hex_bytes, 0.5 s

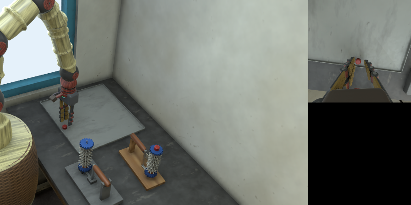R -214 1234 1341, -1 100 -1, 75 0 -66, 32. Base. Camera 1295, 11 62 78, 99 -17 0

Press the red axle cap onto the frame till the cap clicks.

7D77EB8257FF8089B2C19800800800
